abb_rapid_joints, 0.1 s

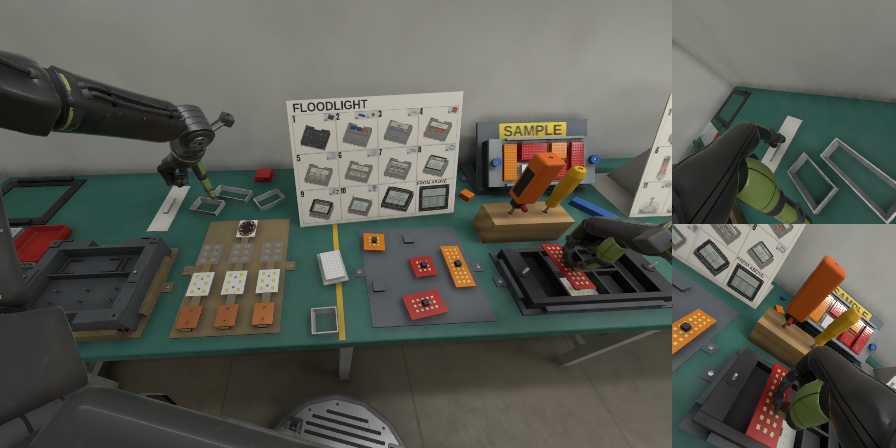R joints 47 79 -45 106 80 -58 11, 474 -380 83, -2 5 -100, 97 25 -1, 0, tips 16 36 124, 17 58 125, 6 45 63, -10 43 56, -22 42 51. L joints -54 139 21 84 85 -63 110, 529 479 70, -4 1 -100, -28 -96 0, 96, tips 15 10 124, 23 -103 125, 6 -104 125, -10 -40 66, -21 -39 60. Torso joints 344. Base. Head 12 48. Camera 99 16 507, 65 14 -74, 21 -98 0
T_ROB_R: MoveAbsJ [46.9,79.2,-44.9,105.9,80.5,-57.8,10.5], vmax, fine, tool0;
T_ROB_R: g_MoveTo 0.5;
T_ROB_R: Set_thumb [16.0,35.9,124.0];
T_ROB_R: Set_index [16.5,58.1,124.9];
T_ROB_R: Set_middle [6.3,44.6,62.6];
T_ROB_R: Set_ring [-10.1,43.2,55.6];
T_ROB_R: Set_little [-21.8,41.7,51.2];
T_ROB_L: MoveAbsJ [-54.3,138.5,20.6,83.9,85.0,-63.1,109.5], vmax, fine, tool0;
T_ROB_L: g_MoveTo 96.0;
T_ROB_L: Set_thumb [15.4,10.3,123.6];
T_ROB_L: Set_index [23.5,-102.8,125.3];
T_ROB_L: Set_middle [6.1,-104.4,125.3];
T_ROB_L: Set_ring [-9.6,-40.2,66.2];
T_ROB_L: Set_little [-21.2,-39.1,59.6];
Set_torso [344.1];
Set_base [0.0,0.0,0.0];
Set_head [12.1,48.1];

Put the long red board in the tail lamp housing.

T_ROB_R: MoveAbsJ [47.3,79.2,-44.1,95.6,87.1,-57.9,-1.7], vmax, fine, tool0;
T_ROB_R: g_MoveTo 0.0;
T_ROB_R: Set_thumb [18.2,46.0,121.0];
T_ROB_R: Set_index [17.8,48.4,121.4];
T_ROB_R: Set_middle [6.2,44.6,62.5];
T_ROB_R: Set_ring [-10.4,42.7,55.7];
T_ROB_R: Set_little [-21.4,41.7,51.2];
T_ROB_L: MoveAbsJ [-56.0,137.6,23.8,84.6,85.2,-69.1,117.8], vmax, fine, tool0;
T_ROB_L: Set_thumb [15.4,10.3,124.0];
T_ROB_L: Set_index [23.5,-104.3,125.1];
T_ROB_L: Set_middle [6.1,-104.2,125.4];
T_ROB_L: Set_ring [-9.7,-40.3,65.4];
T_ROB_L: Set_little [-20.7,-39.0,58.9];
